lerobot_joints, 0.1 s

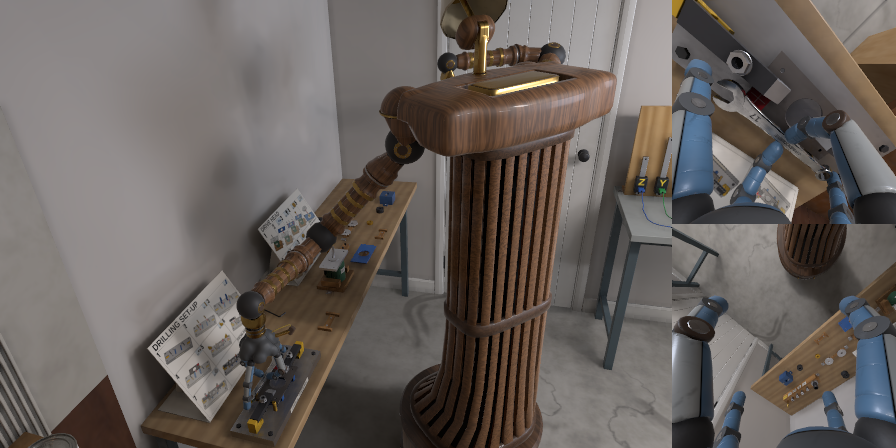R joints 62 104 -78 131 109 -90 25, 498 -230 531, 0 0 -100, 71 71 -1, 195, tips 0 -110 179, 109 0 179, 0 109 179, -109 0 179. L joints 50 41 80 86 -41 -93 -86, 2 832 61, -1 0 -100, -72 -69 0, 11, tips 0 15 162, 128 0 172, 0 -15 162, -118 0 176. Torso joints 527. Base. Camera -1193 1048 1195, 82 -35 -46, -43 -90 -8
{"right_j1.pos": 62.3, "right_j2.pos": 104.2, "right_j3.pos": -77.6, "right_j4.pos": 130.8, "right_j5.pos": 108.8, "right_j6.pos": -90.0, "right_j7.pos": 25.0, "right_grip.pos": 100, "right_thumb_x.pos": 0.0, "right_thumb_y.pos": -109.6, "right_thumb_z.pos": 178.9, "right_index_x.pos": 109.4, "right_index_y.pos": 0.0, "right_index_z.pos": 179.0, "right_middle_x.pos": 0.0, "right_middle_y.pos": 109.4, "right_middle_z.pos": 179.0, "right_ring_x.pos": -109.4, "right_ring_y.pos": 0.0, "right_ring_z.pos": 179.0, "left_j1.pos": 49.5, "left_j2.pos": 41.2, "left_j3.pos": 80.3, "left_j4.pos": 85.9, "left_j5.pos": -40.7, "left_j6.pos": -93.1, "left_j7.pos": -85.6, "left_grip.pos": 6, "left_thumb_x.pos": 0.0, "left_thumb_y.pos": 15.2, "left_thumb_z.pos": 162.4, "left_index_x.pos": 128.1, "left_index_y.pos": 0.0, "left_index_z.pos": 171.6, "left_middle_x.pos": 0.1, "left_middle_y.pos": -15.5, "left_middle_z.pos": 162.5, "left_ring_x.pos": -118.3, "left_ring_y.pos": 0.4, "left_ring_z.pos": 175.9, "t1.pos": 526.7, "forward.pos": 0.0, "left.pos": 0.0, "turn_left.pos": 0.0}

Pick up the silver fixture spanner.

{"right_j1.pos": 62.3, "right_j2.pos": 104.3, "right_j3.pos": -77.6, "right_j4.pos": 130.8, "right_j5.pos": 108.8, "right_j6.pos": -90.0, "right_j7.pos": 25.0, "right_grip.pos": 100, "right_thumb_x.pos": 0.0, "right_thumb_y.pos": -109.6, "right_thumb_z.pos": 178.9, "right_index_x.pos": 109.4, "right_index_y.pos": 0.0, "right_index_z.pos": 179.0, "right_middle_x.pos": 0.0, "right_middle_y.pos": 109.4, "right_middle_z.pos": 179.0, "right_ring_x.pos": -109.4, "right_ring_y.pos": 0.0, "right_ring_z.pos": 179.0, "left_j1.pos": 49.6, "left_j2.pos": 41.2, "left_j3.pos": 80.3, "left_j4.pos": 85.7, "left_j5.pos": -40.7, "left_j6.pos": -93.1, "left_j7.pos": -85.6, "left_grip.pos": 0, "left_thumb_x.pos": 0.0, "left_thumb_y.pos": 13.2, "left_thumb_z.pos": 161.4, "left_index_x.pos": 128.6, "left_index_y.pos": 0.0, "left_index_z.pos": 171.3, "left_middle_x.pos": -0.2, "left_middle_y.pos": -10.1, "left_middle_z.pos": 159.0, "left_ring_x.pos": -116.3, "left_ring_y.pos": 0.2, "left_ring_z.pos": 176.8, "t1.pos": 526.6, "forward.pos": 0.0, "left.pos": 0.0, "turn_left.pos": 0.0}
